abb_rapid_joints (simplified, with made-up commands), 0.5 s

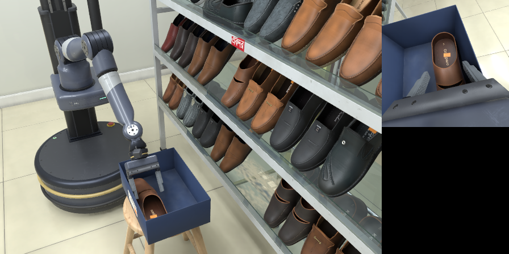R joints -11 76 60 108 -9 77, 755 101 526, 66 -2 -75, 3 -100 6, 85. Torso joints 284. Camera 1654 -139 1389, -77 35 -54, 42 91 -2
MoveAbsJ [-11.0,75.8,60.5,108.0,-8.9,76.6], v10, fine, tool0;
g_MoveTo 84.6;
Set_torso [284.3];

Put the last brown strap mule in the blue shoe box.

MoveAbsJ [-10.9,61.0,70.1,121.7,-6.1,61.5], v300, fine, tool0;
g_MoveTo 87.6;
